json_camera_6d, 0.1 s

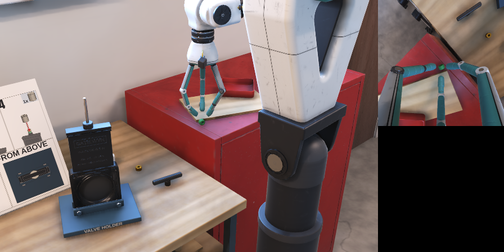R 38 -43 1259, 1 89 46, -85 -24 47, 27, tips 0 -20 199, 18 10 199, -17 10 199. Camera 691, -1 -89 -46
{"arm": {"position": [0.038, -0.043, 1.259], "rotation": [-0.531, 0.392, -0.751, -0.847, -0.237, 0.475], "gripper": 0.027, "thumb": [0.000, -0.020, 0.199], "index": [0.018, 0.010, 0.199], "middle": [-0.017, 0.010, 0.199]}}

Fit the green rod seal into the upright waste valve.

{"arm": {"position": [0.037, -0.043, 1.259], "rotation": [-0.683, 0.338, -0.648, -0.731, -0.308, 0.609], "gripper": 0.028, "thumb": [0.000, -0.020, 0.199], "index": [0.018, 0.010, 0.199], "middle": [-0.017, 0.010, 0.199]}}
